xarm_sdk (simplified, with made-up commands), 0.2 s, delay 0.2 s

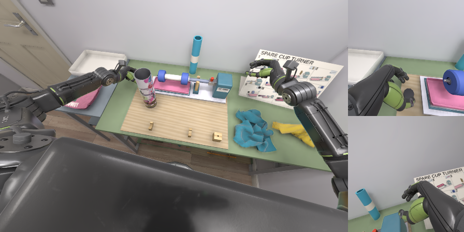R 616 -209 991, 44 71 -55, 89 -41 19, 29, tips 15 25 125, 24 68 126, 6 69 125, -10 41 66, -21 39 59. L 569 354 836, 28 -54 -79, -89 -46 0, 47, tips 15 -16 125, 23 -78 126, 6 -77 125, -10 -40 66, -21 -40 59. Base. Head 14 62. Camera 85 17 1399, 46 12 -88, 25 -97 0
right.set_servo_cartesian([615.9, -208.9, 991.3, 160.7, -54.0, 81.3])
right.set_gripper_position(256)
right.move_thumb(14.8, 24.8, 124.8)
right.move_index(23.9, 68.5, 125.6)
right.move_middle(6.1, 68.9, 125.2)
right.move_ring(-10.0, 40.7, 66.2)
right.move_little(-21.2, 39.3, 59.4)
left.set_servo_cartesian([568.8, 353.8, 836.3, 179.8, -37.6, -62.6])
left.set_gripper_position(415)
left.move_thumb(15.4, -15.9, 124.6)
left.move_index(23.3, -78.0, 125.5)
left.move_middle(6.0, -77.5, 125.3)
left.move_ring(-10.5, -40.2, 65.6)
left.move_little(-21.2, -39.6, 59.4)
base.move(0.0, 0.0, 0.0)
head.move(14.2, 61.8)

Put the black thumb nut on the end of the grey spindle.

right.set_servo_cartesian([615.8, -209.0, 991.5, 160.7, -54.1, 81.3])
right.move_thumb(14.6, 24.9, 124.8)
right.move_middle(6.1, 69.3, 124.8)
right.move_little(-20.9, 39.3, 59.6)
left.set_servo_cartesian([569.5, 352.2, 826.5, 179.7, -37.5, -62.5])
left.set_gripper_position(433)
left.move_thumb(15.5, -15.3, 124.7)
left.move_index(23.3, -79.4, 125.5)
left.move_middle(6.0, -77.9, 125.4)
left.move_ring(-10.7, -40.2, 65.7)
left.move_little(-21.1, -39.3, 59.9)
base.move(0.1, 0.0, 0.0)
head.move(14.2, 61.6)
